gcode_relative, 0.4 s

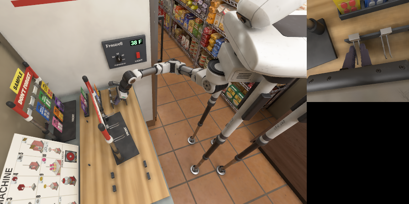R 834 -9 927, 51 21 -83, 38 -93 0, 14. Base. Camera 529 583 1683, 5 -62 -78, -100 -6 -1

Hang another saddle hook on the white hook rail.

G91 G1 X-14.8 Y26.9 Z55.3 A0.0 B0.0 C0.8 S0.0
